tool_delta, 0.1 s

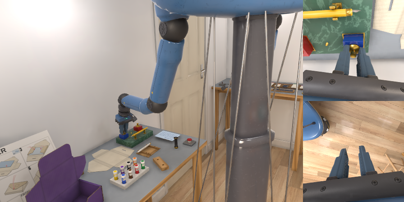R 533 561 1546, 0 100 0, 16 0 99, 26. L -217 618 1398, -15 97 19, -80 0 -61, 19. Base. Camera 697, -2 30 95, 100 7 0

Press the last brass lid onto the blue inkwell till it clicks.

R500500500 L500500500500500500509 B500500500
